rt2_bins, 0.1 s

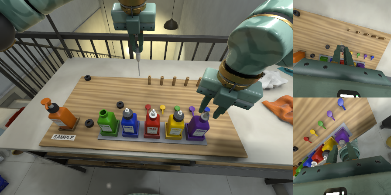R 382 -171 179, 0 0 -100, -45 -89 0, 29. L 577 47 266, 22 -1 -98, -2 -100 0, 12. Base. Head 2 50. Camera 188 3 465, 64 2 -77, 4 -100 0

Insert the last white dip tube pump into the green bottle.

0 136 136 131 127 128 137 174 110 138 132 128 128 128 234 128 128 128 128 128
